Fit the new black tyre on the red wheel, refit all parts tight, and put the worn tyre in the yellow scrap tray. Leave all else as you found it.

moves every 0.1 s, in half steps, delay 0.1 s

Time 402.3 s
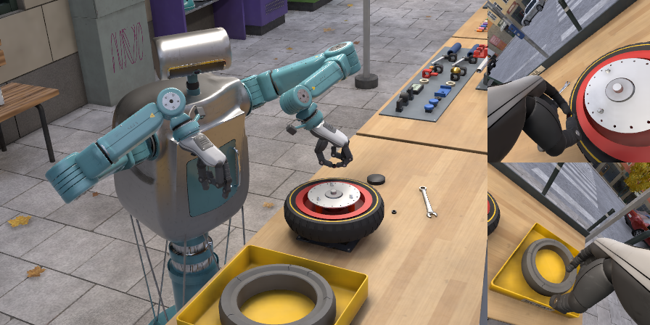C525 R469679601500600500572499430031t516515624i515579626m506544574e390662594 L547709674500600500400500508002t518466606i518442608m506455563e559647735

L491498475500422500500e438438418
L490498476498426499500e439452428
L491500479498434499500e454480438
L494504485500454500500e471496457
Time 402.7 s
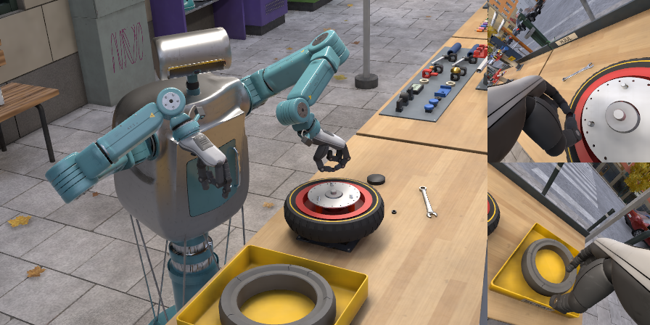C525 R469679601500600500572499430031t516515624i515579626m506544574e390662594 L545709669500600500411500454002t518466606i518442608m506455563e547637719

L498508492500476500500e484500475
L499506497500490500500
hold
hold
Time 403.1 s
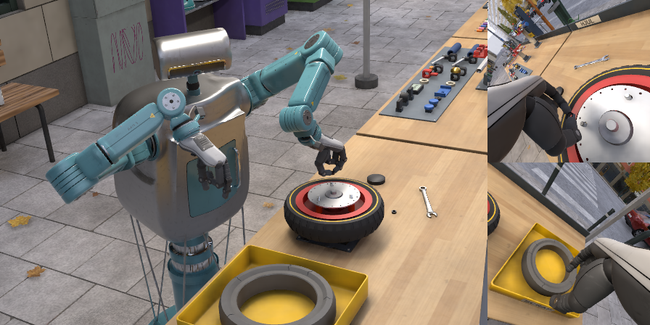C525 R469679601500600500572499430031t516515624i515579626m506544574e390662594 L544710667500600500421500439002t518466606i518442608m506455563e545637716

hold
L498510499500502500500
L497520496
L497526496500502500500
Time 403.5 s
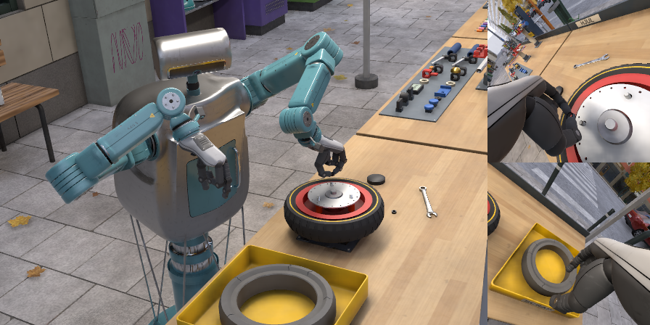C525 R469679601500600500572499430031t516515624i515579626m506544574e390662594 L544712667500600500420500440002t518466606i518442608m506455563e545638715

L497524496
L496518498
L498512499
L500508500
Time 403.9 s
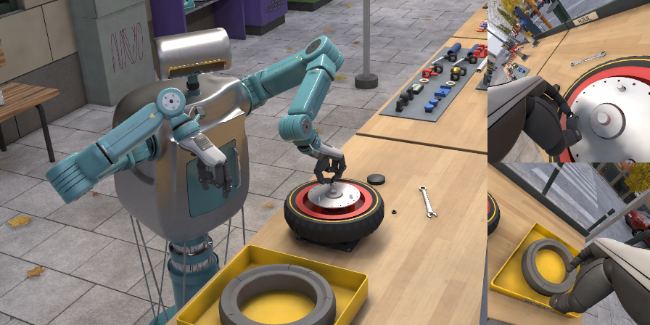C525 R469679601500600500572499430031t516515624i515579626m506544574e390662594 L544716667500600500420500440002t518466606i518442608m506455563e545640714

L500506500
L500504500
hold
hold
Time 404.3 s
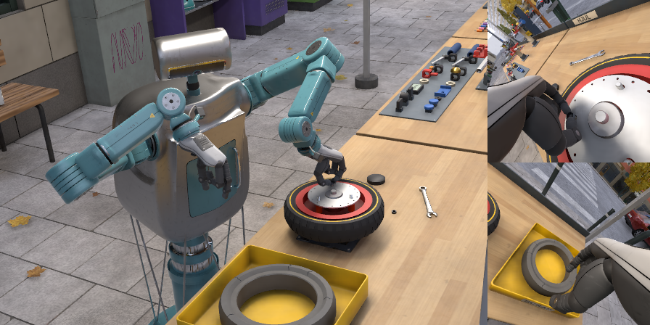C525 R469679601500600500572499430031t516515624i515579626m506544574e390662594 L544717666500600500420500440002t518466606i518442608m506455563e545641713

hold
L502502501500502500500
L503504499500508500500
L503504499500520500500
L503504499500538500500
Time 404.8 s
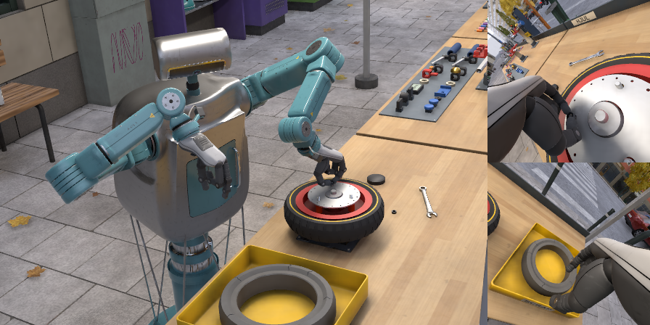C525 R469679601500600500572499430031t516515624i515579626m506544574e390662594 L544717666500600500417500444002t518466606i518442607m506455563e546641714

L504502500500570500500e516484541
L504502500500600500500
L504502500500614500500e536490584
L504502500499618502500
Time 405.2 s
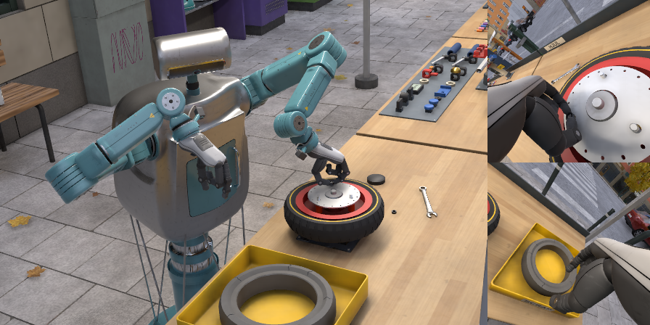C525 R469679601500600500572499430031t516515624i515579626m506544574e389662594 L544717666500600500400500497002t518466606i518442607m506455563e551638726

L504502497500618500500e543516608
L504502497500616500500
L501502498500612500500e532532604
L501502498500606500500
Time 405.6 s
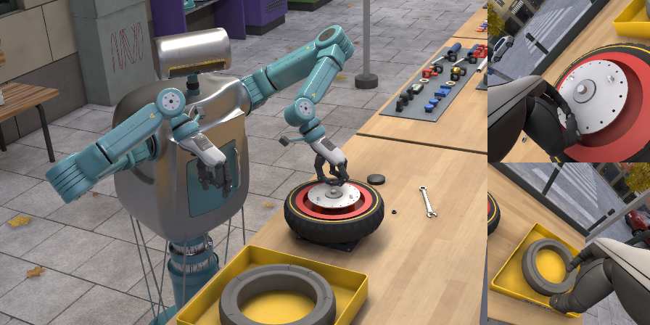C525 R469679601500600500572499430031t516515624i515579626m506544574e389662594 L545717666500600500431500573002t518466606i518442607m506455563e559643748

L501502498500596500500
L501502498499584502500
L501500498499578502500e516542529
L502500496497576501500e524570515
